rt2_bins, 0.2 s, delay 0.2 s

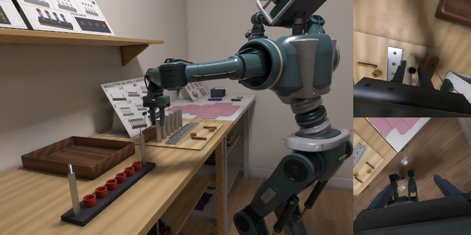R 361 -208 343, 0 0 -100, 0 -100 0, 110. L 422 420 98, 0 1 -100, 87 49 0, 31. Base. Camera -529 1016 377, 78 -58 -23, -60 -80 -5

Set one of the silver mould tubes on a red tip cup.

0 128 128 128 128 128 128 0 128 128 128 128 128 128 231 128 128 128
